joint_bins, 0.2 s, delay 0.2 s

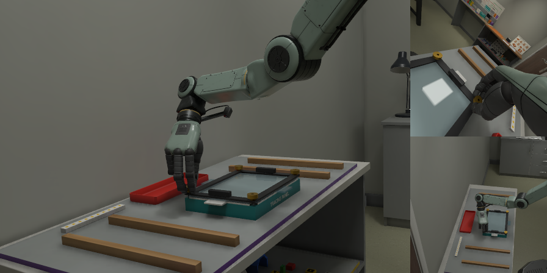R joints 35 37 47 33 -102 -118, 576 -224 78, 1 0 -100, 9 100 0, 16, tips 19 40 148, 30 73 149, 8 77 150, -13 52 68. Torso joints 742. Base. Camera 275 878 370, 22 -96 -15, -97 -22 -6

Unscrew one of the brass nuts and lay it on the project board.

128 132 121 127 129 124 1 128 128 128 128 128 128 128 128 128 128 128 128 128 128 128 128
